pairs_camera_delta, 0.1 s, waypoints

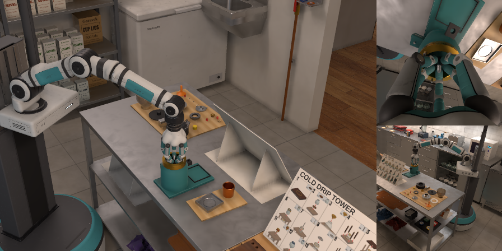R -58 136 2034, -2 84 54, 6 54 -84, 21, tips 0 -18 147, 18 -5 146, 10 15 146, -11 15 147, -17 -6 146. Base. Camera 2146, 1 -84 -54

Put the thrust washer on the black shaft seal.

position x=-1 y=-19 z=-12 rotation rx=+0.1 ry=-0.6 rz=-0.7 grip=+1 thumb thumb_x=+0 thumb_y=+0 thumb_z=+0 index index_x=-1 index_y=+0 index_z=+0 middle middle_x=+0 middle_y=+0 middle_z=+0 ring ring_x=+0 ring_y=-1 ring_z=+0 little little_x=+0 little_y=+0 little_z=+0 | base forward=+1 left=+0 turn_left=+0.0
